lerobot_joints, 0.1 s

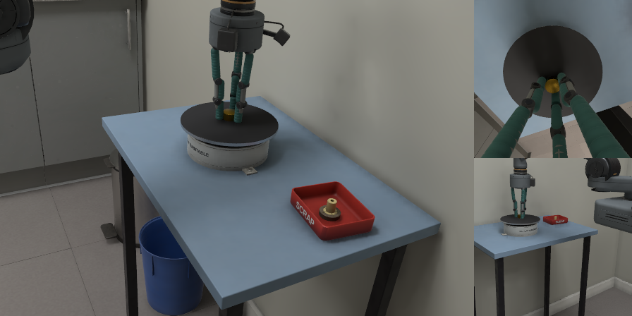R joints -41 28 46 84 -15 58 160, 599 200 89, 0 0 -100, 29 -96 0, 28. Torso joints 757. Camera 161 -579 477, 45 75 -48, 88 -48 7
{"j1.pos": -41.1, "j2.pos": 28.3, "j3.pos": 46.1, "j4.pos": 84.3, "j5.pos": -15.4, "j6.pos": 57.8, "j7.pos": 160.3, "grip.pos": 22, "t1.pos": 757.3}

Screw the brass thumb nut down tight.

{"j1.pos": -41.1, "j2.pos": 28.3, "j3.pos": 46.1, "j4.pos": 84.3, "j5.pos": -15.4, "j6.pos": 57.9, "j7.pos": 160.3, "grip.pos": 30, "t1.pos": 757.3}
